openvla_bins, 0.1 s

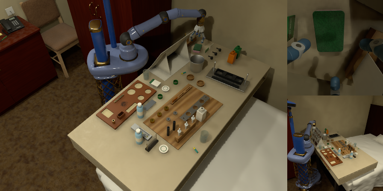R 484 -505 2258, 4 66 75, -62 -58 54, 87, tips 0 -52 147, 45 26 147, -45 26 146. Base. Camera 2332, -5 -67 -74

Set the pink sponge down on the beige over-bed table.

128 129 129 128 128 128 157 128 128 128 128 128 128 128 128 128 128 128 128
